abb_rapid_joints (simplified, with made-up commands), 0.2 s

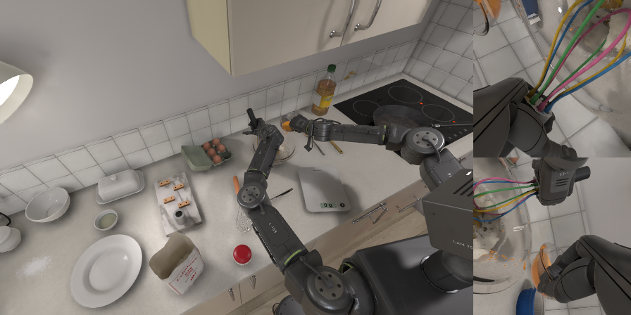R joints 102 10 -113 67 46 -39 40, 733 4 126, 56 -25 -79, 69 67 28, 0, tips 15 31 105, 17 43 106, 4 40 103, -10 41 102, -22 46 92. L joints 77 20 -72 56 19 -50 -21, 793 203 114, 60 70 -40, -70 69 16, 9, tips 13 -2 105, 16 -25 71, 5 -23 66, -7 -20 64, -15 -29 83. Torso joints 678. Base. Camera 10 398 836, 65 -11 -75, -20 -98 -4
T_ROB_R: MoveAbsJ [101.9,9.7,-113.2,66.9,46.3,-38.7,40.0], v10, fine, tool0;
T_ROB_R: g_MoveTo 0.0;
T_ROB_R: Set_thumb [15.1,31.1,104.9];
T_ROB_R: Set_index [17.4,43.0,105.8];
T_ROB_R: Set_middle [3.7,40.1,103.2];
T_ROB_R: Set_ring [-10.2,41.2,101.6];
T_ROB_R: Set_little [-22.5,45.6,92.0];
T_ROB_L: MoveAbsJ [77.2,20.0,-72.1,56.5,18.9,-50.3,-21.3], v10, fine, tool0;
T_ROB_L: g_MoveTo 9.4;
T_ROB_L: Set_thumb [13.0,-2.2,104.9];
T_ROB_L: Set_index [16.4,-25.3,71.1];
T_ROB_L: Set_middle [5.4,-23.2,65.8];
T_ROB_L: Set_ring [-7.3,-19.6,64.2];
T_ROB_L: Set_little [-15.0,-29.4,83.4];
Set_torso [678.4];
Set_base [0.0,0.0,0.0];

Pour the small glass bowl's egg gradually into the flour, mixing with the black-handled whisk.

T_ROB_R: MoveAbsJ [102.0,7.3,-113.6,69.1,41.5,-43.3,43.1], v80, fine, tool0;
T_ROB_R: Set_thumb [15.8,54.6,94.6];
T_ROB_R: Set_index [16.1,27.6,99.7];
T_ROB_R: Set_middle [3.3,38.5,102.0];
T_ROB_R: Set_ring [-9.9,40.0,100.6];
T_ROB_R: Set_little [-23.9,44.3,91.1];
T_ROB_L: MoveAbsJ [75.3,25.0,-68.3,60.9,26.6,-49.8,-22.1], v100, fine, tool0;
T_ROB_L: g_MoveTo 8.8;
T_ROB_L: Set_thumb [12.5,-2.9,105.0];
T_ROB_L: Set_index [16.5,-24.9,69.1];
T_ROB_L: Set_middle [5.7,-23.5,64.0];
T_ROB_L: Set_ring [-7.3,-19.1,61.8];
T_ROB_L: Set_little [-14.1,-29.0,82.8];
Set_base [-0.1,0.2,0.0];
